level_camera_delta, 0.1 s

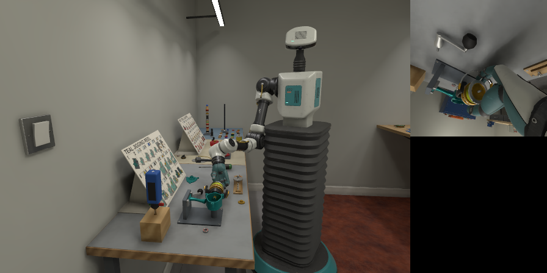R 37 429 943, -11 -1 -99, 17 98 -3, 65, tips 15 6 125, 24 87 125, 6 85 125, -10 42 60, -22 40 54. Base. Camera 1300, 0 21 98, 100 2 0

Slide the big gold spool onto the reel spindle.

R502503509500500500504t500500500i500501500m500508500r500499503l500501502 B500500500
